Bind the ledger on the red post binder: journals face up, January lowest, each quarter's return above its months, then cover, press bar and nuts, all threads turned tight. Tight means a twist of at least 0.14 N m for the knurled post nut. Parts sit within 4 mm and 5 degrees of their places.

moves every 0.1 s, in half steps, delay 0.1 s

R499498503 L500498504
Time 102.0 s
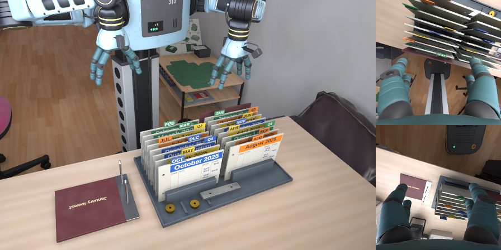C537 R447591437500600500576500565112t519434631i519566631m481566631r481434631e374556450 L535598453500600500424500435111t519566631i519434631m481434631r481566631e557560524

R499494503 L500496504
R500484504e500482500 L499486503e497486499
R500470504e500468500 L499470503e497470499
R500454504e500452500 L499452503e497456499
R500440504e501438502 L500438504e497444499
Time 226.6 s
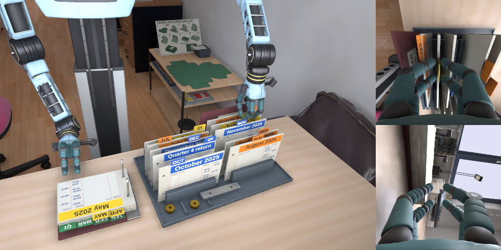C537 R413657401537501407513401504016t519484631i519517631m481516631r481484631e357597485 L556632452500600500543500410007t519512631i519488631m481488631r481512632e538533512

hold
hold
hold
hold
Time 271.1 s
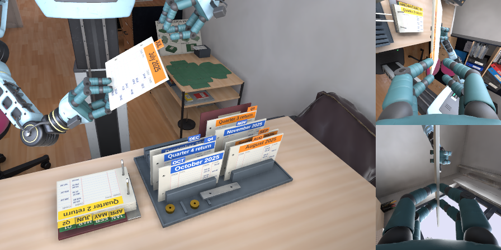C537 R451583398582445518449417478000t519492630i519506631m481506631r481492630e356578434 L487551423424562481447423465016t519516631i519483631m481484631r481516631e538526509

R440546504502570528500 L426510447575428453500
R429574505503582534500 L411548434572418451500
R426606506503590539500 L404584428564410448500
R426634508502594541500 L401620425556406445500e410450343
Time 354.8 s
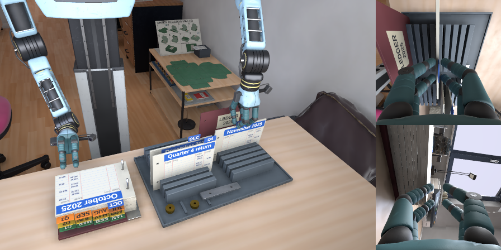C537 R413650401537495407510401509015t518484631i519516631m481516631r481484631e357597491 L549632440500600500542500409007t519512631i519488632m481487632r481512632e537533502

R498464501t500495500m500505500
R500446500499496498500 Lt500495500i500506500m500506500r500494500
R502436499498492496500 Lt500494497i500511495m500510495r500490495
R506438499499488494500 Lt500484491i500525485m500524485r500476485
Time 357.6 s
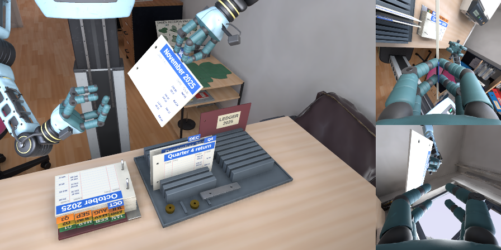C537 R445590396580442518446419476025t518479631i519521631m481521631r481479631e360580436 L493565416431570483446434447000t519505630i519494631m481494630r481506631e538524503

L432472473457530521500
L460484486473516513500
hold
hold
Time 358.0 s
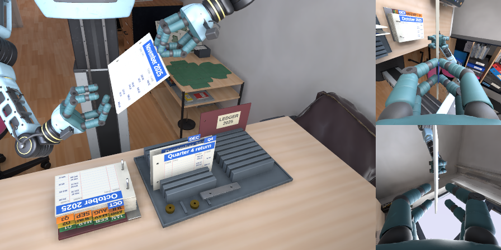C537 R445589396579442519447419475025t518479631i519521631m481521631r481479631e362579435 L482560411421558481447419475000t519505630i519494631m481494630r481506631e537526498

hold
hold
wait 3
R495496504
hold
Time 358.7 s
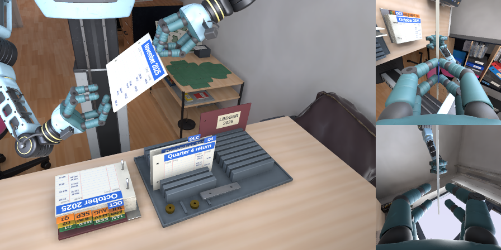C537 R445589396579442519447419475025t518479631i519521631m481521631r481479631e362579435 L482560411420557480448418476000t519505630i519494631m481494630r481506631e537526498

hold
hold
hold
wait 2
R506494504499500498500t500505500i500495500m500495500r500504500
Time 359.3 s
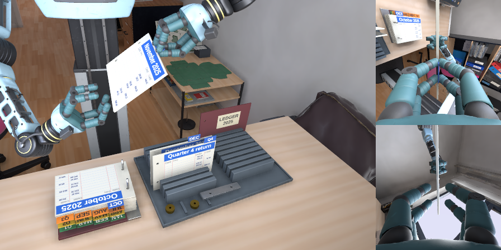C537 R445589396579442519447419475025t518479631i519521631m481521631r481479631e361579435 L482560411420557480448418476000t519505630i519494631m481494630r481506631e537526498

R514488507
R528478509i500495500r500504500
R536472512497500499500t500505500i500495500m500495500r500504500
R534474511i500495500m500495500r500504500
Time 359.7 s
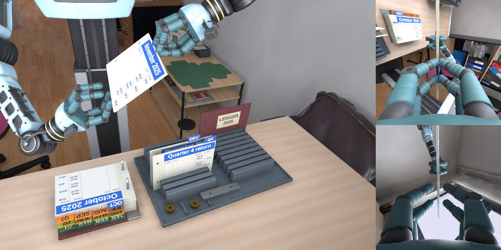C537 R448587397579441519446420475016t518484631i519516631m481516631r481483631e362579435 L482560411420557480448418476000t519505630i519494631m481494630r481506631e537526498

R522480509t500505500i500495500m500495500r500504500
R512486506t500505500i500495500m500495500r500504500 Lt500478486r500466473
Rt500505500i500495500m500495500r500504500
Rt500505500i500495500m500495500r500504500
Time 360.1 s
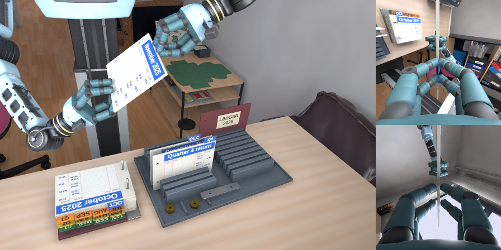C537 R453584398579441520446420476004t518490631i519511631m481511631r481487631e363579435 L482560411420557480448418476000t519505630i519494631m481494630r481506630e537526498

Rt500499500i500497500m500495500r500504500
Rt500499500i500500499m500500499r500504500
Rt500502499i500498499m500498499r500501500
Rt500513495i500484492m500484492r500515493
Rt500521489i500470482m500470482r500528483 L496498502501500502500
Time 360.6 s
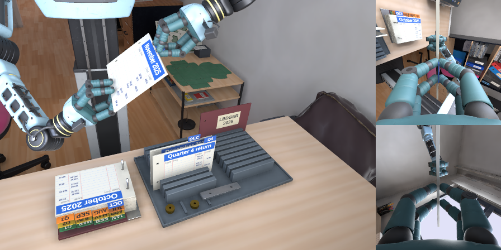C537 R453584397579441520446419476002t518491631i519509631m481509631r481490631e363579435 L482560411420557480448418476000t519506630i519494631m481494630r481506630e537526498

Rt500526484i500462472m500462472r500536473
hold
Rm500464473
hold
Lt500488494i500520489m500519489r500481489
L497496504t500499500i500499500m500501500r500501500
L500494504t500502500i500498500m500498500r500502500
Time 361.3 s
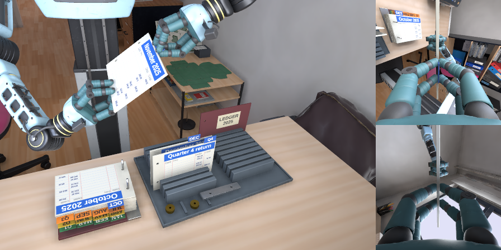C537 R453584398579441519446420476000t518493630i519507631m481507631r481492630e363579435 L482560411420556480449418476000t519506630i519494631m481494631r481506631e537526498

L504492505t500504500i500496500m500496500r500504500
L519484507t500508500i500492500m500492500r500508500
L539468512t500509500i500492499m500492499r500508500
R495498503 L546454514508494494500t500506501i500494500m500494500r500506500
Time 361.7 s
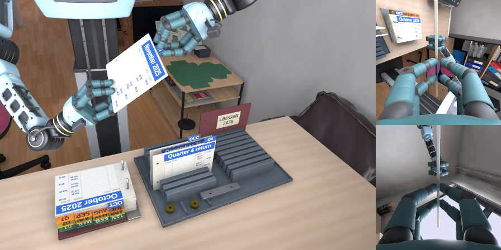C537 R453584397579441520446420476000t518493630i519507631m481507631r481492630e363579435 L484558411420556480449418476008t519512631i519487631m481488631r481512631e537526499

R495498503500504500500 L537444513521486488500i500498500m500498500
R486500502502514504500 L512446503541472479500
R472506502501530511500 L480454490559456470500e486448460
R453522503501550521500 L446478475572440461500
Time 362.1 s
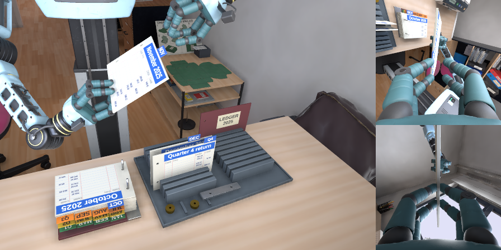C537 R452584397580442516446419478000t518493630i519507631m481507631r481492630e361579436 L490550413426564481446426459016t519516631i519484631m481484631r481516631e537523500

R436544504502568528500 L418510462575428453500
R425572505503582534500 L401550454572418451500
R421604506503590539500 L394588449564412448500
R424632507502594541500 L393626447556406445500e400446364
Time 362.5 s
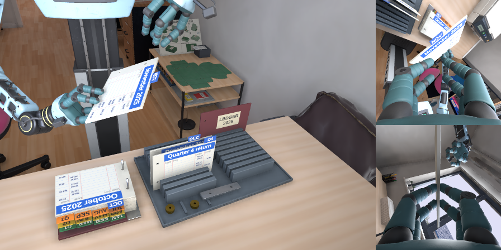C537 R443593397588456482454411496000t518493630i519507631m481507631r481492630e341586446 L478554406451587489458466416016t519516631i519484631m481484631r481516631e532513487

R426656506503596543500 L390658446548402442500
R425664505503596543500 L390692446538402440500
R423662506504598542500 L389722444528406442500
R427642506505592539500m500464472r500534475 L391732448515420448500
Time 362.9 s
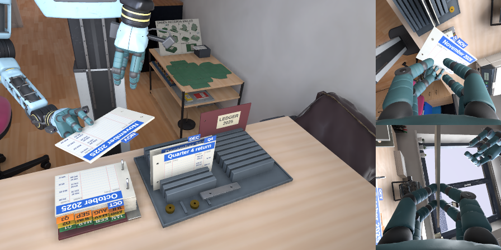C537 R431617396574475438479403514000t518493630i519507631m481507631r481492630e338594472 L461580397486599499504500400016t519516631i519484631m481484631r481516631e513506463

R437618508506582535500 L398728453506440462500
R454586511504564527500 L415690465500462476500
R472554511504544518500 L437640479498480487500e391618472
R486528509502526510500 L462586489e437578492
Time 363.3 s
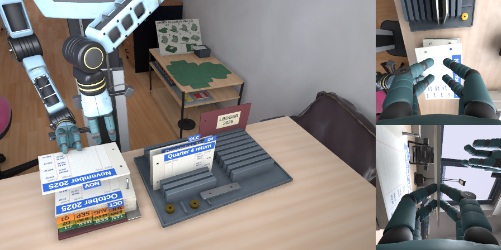C537 R420636395545487412504401516000t518493630i519507631m481507631r481492630e354597490 L446615389507600505536502407016t519516631i519484631m481484631r481516631e483524445

L481544498e473546499
hold
hold
L499502503
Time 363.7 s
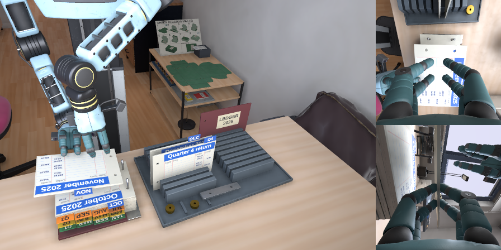C537 R419638396538489408509402515000t518493630i519507631m481507631r481492630e359597493 L443623388508600504538501408016t519516631i519484631m481484631r481516631e475534444

hold
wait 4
R504498500 L501500502
L503500501
hold
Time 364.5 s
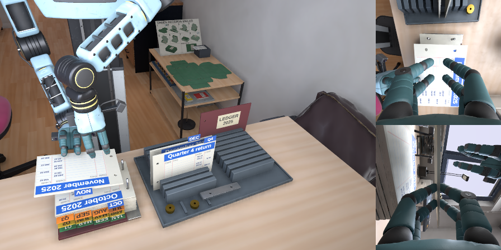C537 R419638396538490408509401515000t518493630i519507631m481507631r481492630e360597493 L443623388508600504538501408016t519516631i519484631m481484631r481516631e476534444

hold
Ri500463471
L500498504
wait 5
R507500506
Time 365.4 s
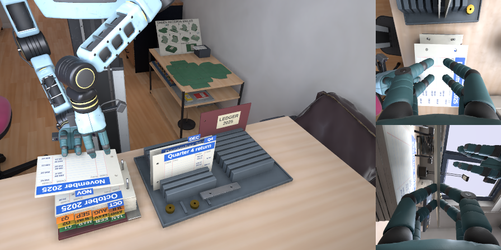C537 R419638396538490408509401515000t518493630i519507631m481507631r481492630e360597493 L443623388508600504538501408016t519516631i519484631m481484631r481516631e476534444

R516502510
R528506513501500502500
R536510516
R532508516501500502500
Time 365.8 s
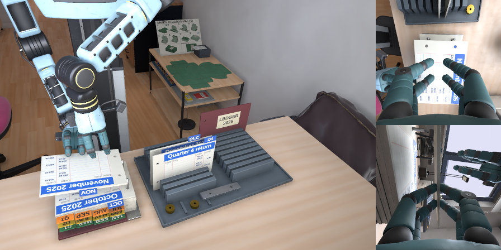C537 R422639397538490408509401514000t518493630i519507631m481507631r481492630e361597493 L443623388508600504538501408016t519516631i519484631m481484631r481516631e476534444

R523510511
R512514507501500502500
R504520505
R501524502
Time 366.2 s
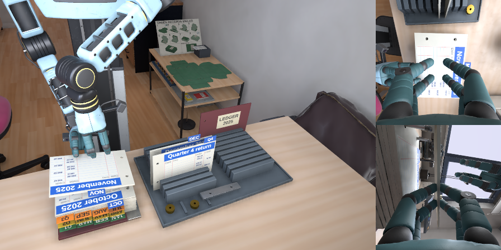C537 R426641398538491408510402514000t518493630i519507631m481507631r481492630e365596492 L443623388508600504538501408016t519516631i519484631m481484631r481516631e476534444

R499522503
R499516503
Rt500524486m500464471r500533476
hold
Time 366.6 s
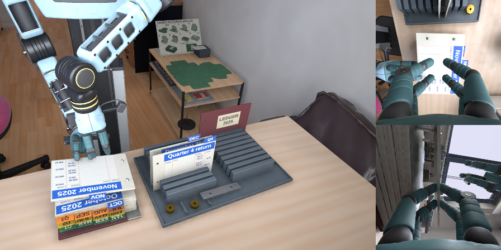C537 R426645398538491408510402514000t518493630i519507631m481507631r481492630e366596489 L443623388508600504538501408016t519516631i519484631m481484631r481516631e476534444

hold
hold
R501502502 L501470502
R501504502503500501500 L506446504
R501510502506500504500 L527440514498498501500
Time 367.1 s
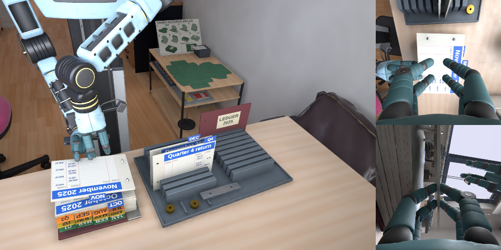C537 R426645398538491408511402514000t518493630i519507631m481507631r481492630e367596488 L443622388508600504538501408016t519516631i519484631m481484631r481516631e476533444

R501512502511500504500 L553454528
R501514502511502504500 L597474545499498503500
R503512501510502502500 L632488559498498505500
L660494571498496505500e651472566
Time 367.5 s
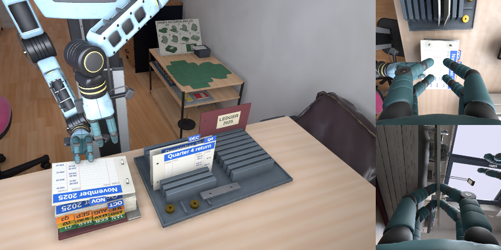C537 R426647398538496407512401509000t518493630i519507631m481507631r481492630e367596489 L450614391508600503539500408016t519516631i519484631m481484631r481516631e486525445

R501502502503500501500 L671498581499496507500e659490588
L676500583499496507500e654506606
L675502581498496505500e637516617
L667512578498496505500e616528620
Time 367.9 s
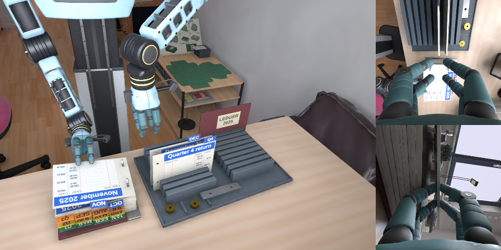C537 R426649398537499407513401506000t518493630i519507631m481507631r481492630e367596490 L477614402503600501541500409016t519516631i519484631m481484631r481516631e512521458

L649524571e585526606
Re497502495 L614536554499498503500e556528575
L575544537e530530545
L539538521e517528521
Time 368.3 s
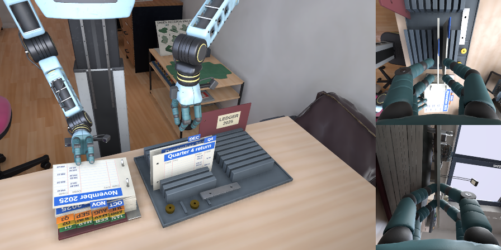C537 R426649398537499407513401506000t518493630i519507631m481507631r481492630e367597490 L502617413500600500542500409016t519516631i519484631m481484631r481516631e528525476

L518528509e504524509
Rt500523486i500463470
hold
hold
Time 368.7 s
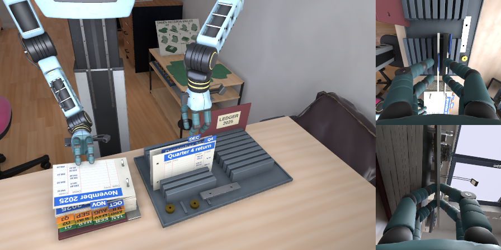C537 R426649398537499407513401506000t518493630i519507631m481507631r481492630e367596489 L507622416500600500543500410016t519516631i519484631m481484631r481516631e530529479

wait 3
L496498500
L494498501
hold
hold
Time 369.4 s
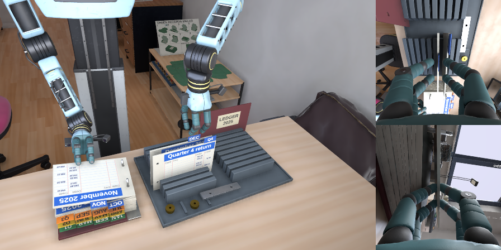C537 R426649398537499407513401506000t518493630i519507631m481507631r481492630e367596489 L507623416500600500543500410016t519516631i519484631m481484631r481516631e530529478

hold
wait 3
Rt500512494i500478487m500479488r500518490 L501508502t500497499i500504499m500504499r500496499
Rt500499500i500499500m500501500r500501500 L503520501t500488495i500517493m500516493r500484493
R496498502t500498500i500502500m500502500r500498500 L503536501t500495498i500506498m500506498r500494498
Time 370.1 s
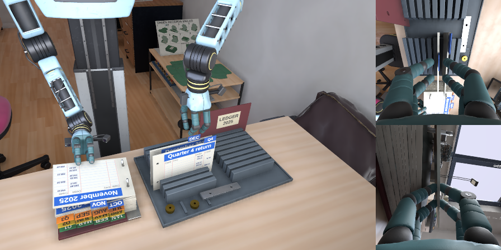C537 R426649398537499407513401506000t518493630i519507631m481507631r481492630e367596489 L507623416500600500543500410015t519516631i519484631m481485631r481516631e530530478

R493498503t500496500i500504500m500504500r500496500 L501544502t500489495i500517492m500517492r500483492
R474500506t500494500i500507500m500507500r500494500 L499540503t500501501i500499501m500500501r500501501
R454500511t500494500i500507499m500507500r500493500 L499528503t500494498i500511496m500511496r500489496
R435500513m500505500r500494499 L498520505500500500500t500505503i500494504m500494504r500506504
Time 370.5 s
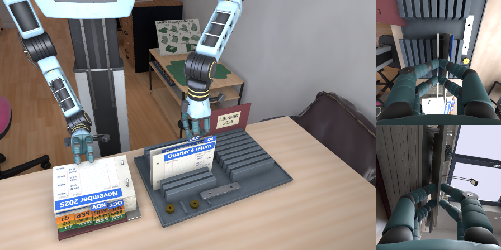C537 R425648399537499407513401506007t518488631i519512631m481511631r481487631e366596490 L508629415500600500543500410000t519507628i519497626m481496627r481505627e528532477

R434500514i500502500r500496500 Lt500501501i500499501m500499501r500500501
R449500509r500499500
R469500504r500502500 L502516499i500502500
R484500503 L500502500500500500500i500504498m500504498r500494498
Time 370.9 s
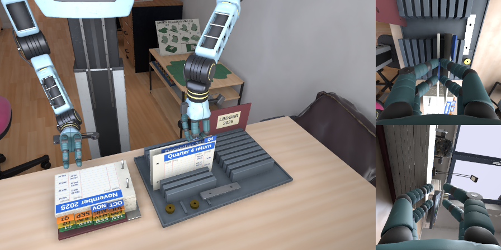C537 R415649401538499407513401506016t518484631i519516631m481516631r481481631e359597494 L508631416500600500543500410000t519509630i519493628m481493629r481509629e528534476

Lt500498499i500506498m500505498r500493497
Lt500497499i500507497m500506497r500492497
R496498502r500501500
Li500506498m500506498r500493497
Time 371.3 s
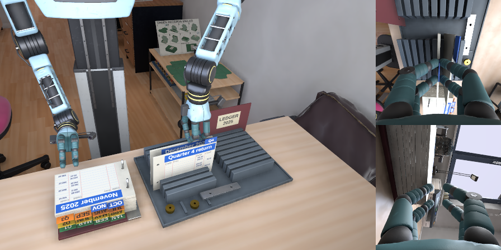C537 R413649401538499407513401506016t518484631i519516631m481516631r481483631e357596495 L508632416500600500543500410000t519509629i519494628m481494629r481508629e528534476

Lt500498499i500505498m500505498
R498488501t500495500i500505500m500505500r500495500 Lt500494497i500511494m500511495r500488494
R498468501 Lt500493497i500512493m500512494r500486493
R499450503500498500500 Li500513492m500513493r500485492
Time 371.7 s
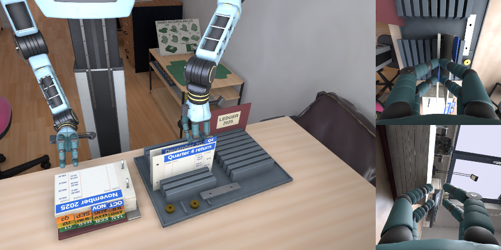C537 R413648401538499407513401506017t518483631i519517631m481516631r481483631e357596495 L508632416500600500543500410000t519509629i519494629m481494629r481508629e528534476

R501436502498494496500 Lt500492497i500514493m500514493r500484492
R504438500499488494500 Lt500492496i500515492m500515492r500483491
R508448498498484492500 Lt500491496i500516491m500516491r500482490
R514458496498478487500 L498496501t500490495i500517490m500517490r500481489
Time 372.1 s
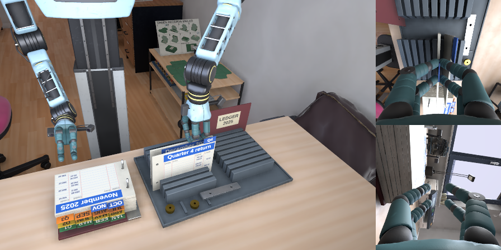C537 R414639401540499408512401506026t518479631i519521631m481521631r481479631e353595500 L508632416500600500543500410000t519508629i519495628m481494628r481507629e528534476

R518462496498472486500 L498492501i500518489m500518489r500480488
R522458494498466481500 L498474501t500489495i500519489m500519489r500479488
R525452492497460479500 L496444502t500489494i500520487m500520488r500478486
R528446493498454477500 L498404501t500488494i500521487m500521487r500477486
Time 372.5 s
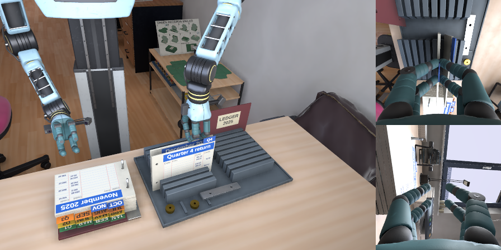C537 R417632400552495415503400508026t518479631i519521631m481521631r481479631e345595496 L508630416500600500543500410000t519508629i519495628m481495628r481507629e528533477

R532440494497448475500 L496362502t500487493i500522485m500522486r500476484
R539434493497442470500 L498330501i500523485m500523485r500475483
R542428491496436469500 L496310502e514436538
R543424488496432469500 L496314502501502502500t500485492i500524483m500525483r500473482e508436536
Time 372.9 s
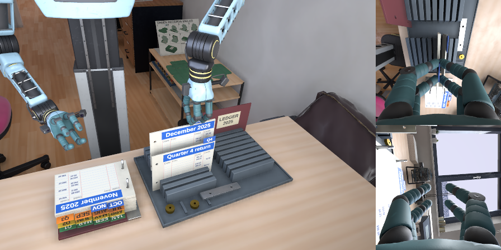C537 R424623399572485432487401508026t518479631i519521631m481521631r481479631e334594482 L508611416500600499543499410000t519508629i519496628m481495628r481507628e532526482

R545424488496430469500 L496332502501504502500i500525483r500472481
R545424488496430469500 L493368499500514509500t500484491i500526481m500527481r500472479
R546424489496432469500 L486410493495530518500i500527481r500471479
R544428490497436470500 L476446487490554529500t500483490i500528479m500528479r500470477
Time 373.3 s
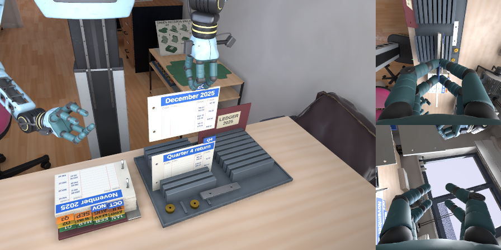C537 R432610398587469463467406501026t518479631i519521631m481521631r481479631e331590460 L507584415499600499541499409000t519508629i519496628m481495628r481507628e533517488

R542432491498440472500 L466474480481576540500t500482490m500529479r500469477
R539438493497446475500 L460484477469590548500
R534446493496452478500 L456484472460596550500
R531452494497460479500 L455474470448596549500
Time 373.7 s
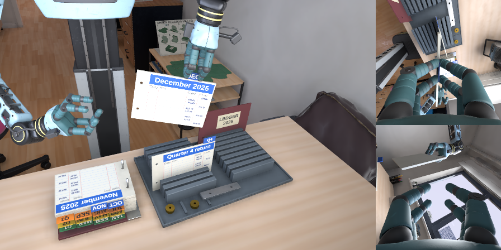C537 R439599397588454494453412488026t518479631i519521631m481521631r481479631e342585444 L502577412478597495505496400000t519507628i519496628m481495628r481506628e534519489

R525460497499466483500 L455460470439594549500
R520466500498472487500 L453448471432590548500
R515472499499478489500 L452440469424586545500e500520496
R511478499498484492500 L453440471420578542500e498522487
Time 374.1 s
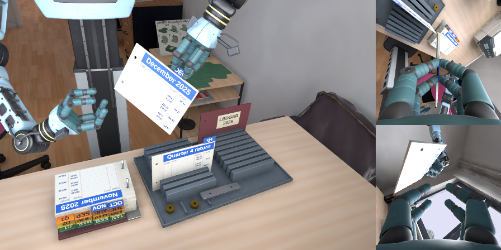C537 R444592396583445512448417479026t518479631i519521631m481521631r481479631e354581437 L494572407447584487460462417000t519507628i519496628m481495628r481506628e535524490

R507486501499490494500 L458444471423566539500
L466458479435550531500
R499496503 L476470487453532522500
L484482494471518514500
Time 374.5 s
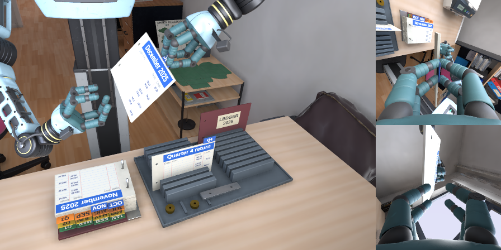C537 R445589396579442519447419475026t518479631i519521631m481521631r481479631e362579435 L487563402425563482447425461000t519508629i519496628m481495628r481506628e534527489

hold
hold
hold
Lt500483491i500528479m500529478r500469476
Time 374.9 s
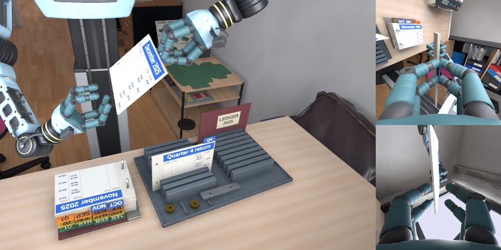C537 R445589396579442519446419475026t518479631i519521631m481521631r481479631e362579435 L486560401420556481449418475000t519508629i519496627m481495628r481506628e534529489

L496498502
hold
hold
hold
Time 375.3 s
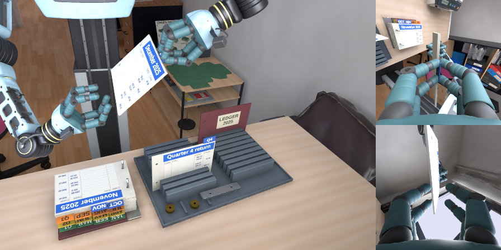C537 R446589396579442519446419475026t518479631i519521631m481521631r481479631e362579435 L486560401420556480449418475000t519508629i519496627m481495628r481506628e534529489

hold
R493498503
hold
hold
hold
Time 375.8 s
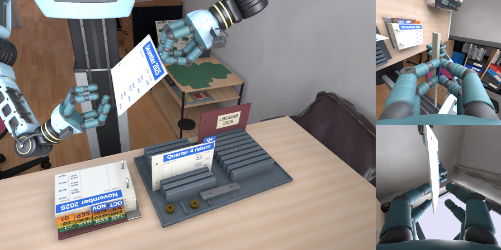C537 R445589396579442519446419475026t518479631i519521631m481521631r481479631e361579435 L486560401420556480449418475000t519508629i519496627m481495628r481506628e534529489

hold
hold
Lr500468475
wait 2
R510498506499500494500t500504500i500495500m500495500r500504500
R523498511501502488500
R543494515500504482500i500495500m500495500r500504500
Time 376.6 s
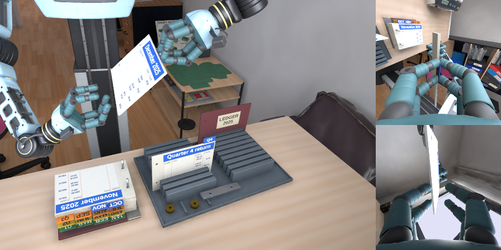C537 R446589396578441519445420475022t518481631i519519631m481519631r481480631e362579436 L485560401420556480449418475000t519508629i519496627m481495628r481506628e534529489

R553488519500506482500t500504500i500495500m500495500r500504500
R547484520500504487500t500504500i500495500m500495500r500504500
R532482516i500495500m500495500r500504500e551486509
Rt500504500i500495500m500495500r500504500e515496504
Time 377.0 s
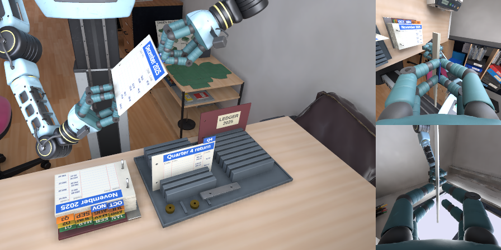C537 R454588398573434517438425477012t518485631i519514631m481513631r481485631e379576438 L486561401420556480449418475000t519508629i519496627m481495628r481506628e534529489

Rt500504500i500495500m500495500r500504500
Rt500504500i500495500m500495500r500504500
Rt500504500i500495500m500495500r500504500
Rt500499500i500495500m500499500r500504500
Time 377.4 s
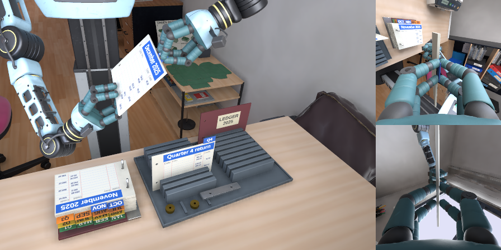C537 R455587398573433517437426477003t518489631i519509631m481508631r481489631e381575438 L485560401420556480449418475000t519508629i519496627m481495628r481506628e534529488

Rt500504499i500493497m500493497r500506498
Rt500514493i500479487m500478487r500520489
Rt500523487i500467476m500467477r500532478
Rt500525484i500465472m500465472r500536473 Lt500483491r500468474
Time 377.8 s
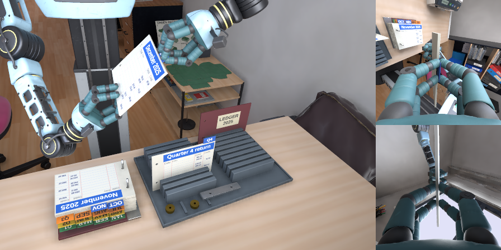C537 R455587398573433517437426477000t518490630i519506631m481506631r481491631e381575438 L486561401420556481449418475000t519508629i519496627m481495628r481506628e534529489

Rt500524485m500465473r500535474
Rr500534475
Rm500466474
hold
Lt500487494i500522486m500523485r500474482
Lt500496498i500508496m500508496r500490495
L499496503t500501500i500499500m500499500r500501500
L504494503t500503500i500497500m500497500r500503500
L510490506
